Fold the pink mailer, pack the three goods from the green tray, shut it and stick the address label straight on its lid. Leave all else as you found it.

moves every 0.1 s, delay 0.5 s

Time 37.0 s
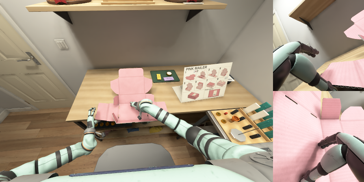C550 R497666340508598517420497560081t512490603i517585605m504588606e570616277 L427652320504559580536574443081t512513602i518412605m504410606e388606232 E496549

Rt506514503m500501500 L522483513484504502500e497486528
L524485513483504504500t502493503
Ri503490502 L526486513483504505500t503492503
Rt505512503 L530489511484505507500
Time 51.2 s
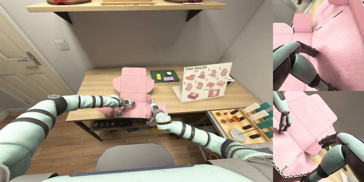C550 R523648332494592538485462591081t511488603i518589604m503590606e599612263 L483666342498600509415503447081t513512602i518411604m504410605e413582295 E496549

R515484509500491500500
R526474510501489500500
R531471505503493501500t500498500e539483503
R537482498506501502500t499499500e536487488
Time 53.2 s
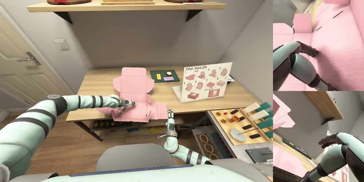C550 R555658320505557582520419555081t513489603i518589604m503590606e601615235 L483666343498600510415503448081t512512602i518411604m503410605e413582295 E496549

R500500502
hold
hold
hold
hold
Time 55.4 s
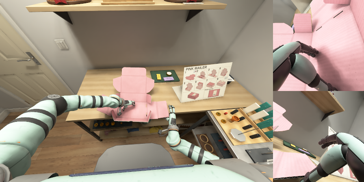C550 R556652328491559580532425558081t512487602i518589604m503590606e605612239 L483666343498600509415503448081t513512602i518411604m503410605e413582295 E496549

R477484512483496497500t502506502e498496532 Lm502502501
R475486512482497495500t502506502e491501534 Lm503502501
R472488511483496494500e485503536
R469490510484494492500t503506502 Lm504503501
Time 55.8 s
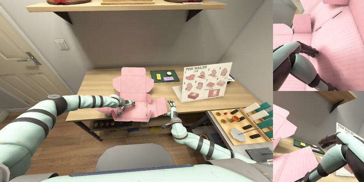C550 R552644331474570567534442574081t512487602i518589604m503590606e612606243 L483666343497600509415503447081t513511602i518411604m502410605e413582295 E496549

R468493509485492491500t503506502 Lt500496500
R466495508486492491500 Lm505503501
R464496507487492491500t502501501e467505535 Lm505504501
R462499505489493490500t502500500e463505534
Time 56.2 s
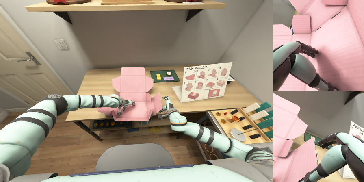C550 R542637334473585546527461588081t512488603i518589604m503590606e611604256 L483666343497600509415502447081t514510602i518411604m501409605e413582295 E496549

R462502504492494490500t502499500e459506528 Lt499495501
R462504504495496491500t502498500e457507520 Lt498495501m505505501
R470504502497499493500e465505513
R485502501t503498499e483503505 Lt497494501m505506502
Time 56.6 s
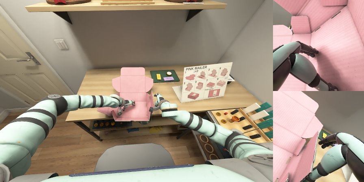C550 R529635336481595523514479597081t513493604i518589604m503590606e601607271 L483666343497600509415502447081t514511602i518411604m502409605e413582295 E496549

Rt504498499 Lm504506502
Rt504498499
R500499500500500500500 Lt496494501m504507502
Rt504498500
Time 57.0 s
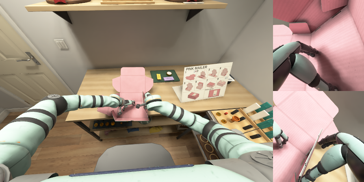C550 R513636337495599510502490599081t512492604i518589604m503590606e583609282 L483666343497600509416502446081t515511602i518411604m503409605e413582295 E496549

Rt503498499 Lm504507502
Rt505498499 Lm504508502
Rt504499500
Rt504500500 Lm503508502
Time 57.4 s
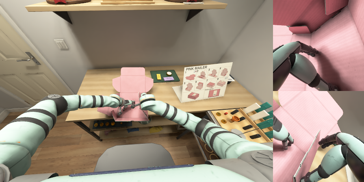C550 R510637337497600509502491600081t512491603i518589604m503590606e579610284 L483666343497600509416502446081t514510602i518411604m504409605e413582295 E496549

Rt503501500 Lt496493501
Rt505501500 Lm503508502
Rt503501500
R506499502500500502500t504501500 Lt496493501m503509502
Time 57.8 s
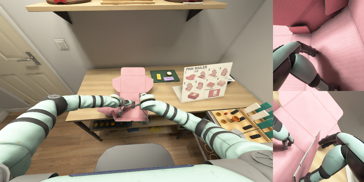C550 R509636337498600509502491600081t514489603i518589604m503590606e579610284 L483666343497600509416502446081t514511602i518411604m504409605e413582295 E496549

R522496506501498505500t502502500
R537493507503499508500 Lt495493501
R543491503506503510500e548487480
R543488500509506510500t498504500i500499501m500498499e545487474 Lm503510502
R541480499510508509500t500503500e540487471
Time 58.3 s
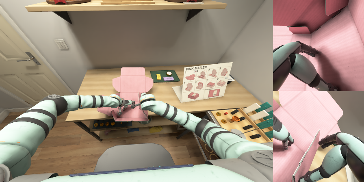C550 R509636337498600509502491600081t515490603i518589604m503590606e579610284 L483666343497600509416502446081t514511602i518411604m504409605e413582295 E496549

R536475500509506507500t498503502i500496502m500496500e533485476
R526477502505501504500t496500502e526482488
R512484506499494499500t498502501i500495500m500495500e518478505 Lm502510502
R495492511492485492500t499508501i500497501m500498500
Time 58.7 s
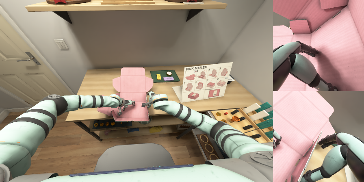C550 R523634339486598514503487599081t516491603i518589604m503590606e595605279 L483666342497600509416502446081t514511602i518411604m504409605e413582295 E496549

R483498515486478488500t500501500i500501500
R479500516484475487500t500502500i500497500m500497500
R478500515485474487500t500507501i500494501m500496500
R479500514486474487500t500499500i500502499m500499500
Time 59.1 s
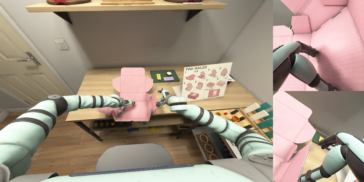C550 R538624339477594527512476596080t514494604i518586605m503586605e610598270 L483666343497600509416502446081t513511602i518411604m504410605e413582295 E496549

R482502514488474489500t500503499i500499499m500495500 Lm503510502
R484504513491474492500t500507499i500493499m500490500
R488506513495473495500t500509499i500489499m500488500
R493509513499471498500t500510500i500489500m500489500 Lt495493501m503511503
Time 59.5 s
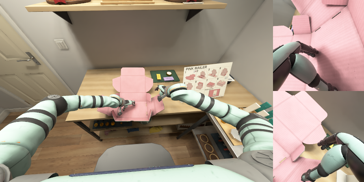C550 R534623343487599505480493598074t512498605i518583606m503583605e610587284 L483666343497600509416503446081t513511602i518411604m503410605e413582295 E496549

R496511512502471502500t500504500i500495500m500495500
R499513511504470505500t500504500i500494500m500497500
R502514511506469507500t500506500i500495500m500498500
R502515512506470508500t500499500i500499500m500499500e490517496
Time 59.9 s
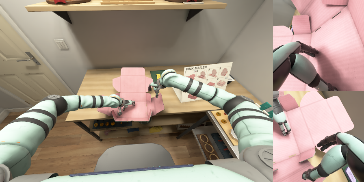C550 R527625348507599486444515582063t513503605i518579606m503577605e600580298 L483666342497600509416502446081t513511602i518411604m503410605e413582294 E496549

R503515513506470508500t500503500i500497500m500498500
R503515512506469508500t500499500i499500500m500499500 Lm503510502
R501512510506474507500i500499500m499500500 Lm503510501
R500506506504486504500i500501500m500501500
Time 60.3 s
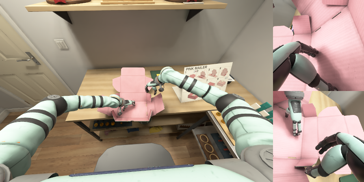C550 R525629353510599492414513550045t513511604i518569605m503567605e596582300 L483666343498600509416503446081t513511602i518411604m504410606e413582294 E496549

Lm502510501
Lt494492501
hold
hold
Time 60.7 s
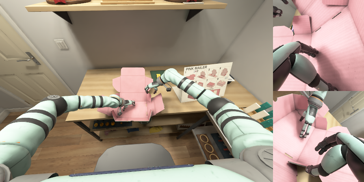C550 R526636359498600502400498506039t513513605i518565605m503565605e589588299 L483666343498600509416503446081t513511602i518411604m504410606e413582294 E496549

hold
R498500500
hold
R499499500
